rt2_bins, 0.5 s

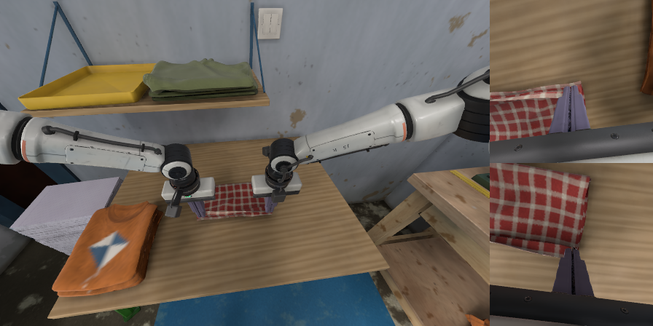R 447 -121 884, 10 0 -99, 1 -100 0, 2. L 452 109 884, 10 -1 -99, 0 100 -1, 1. Base. Head -6 43. Camera 152 -8 1378, 73 -7 -68, -10 -100 0

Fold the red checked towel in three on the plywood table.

0 133 128 130 129 125 124 255 132 128 130 128 125 132 255 128 128 128 128 128
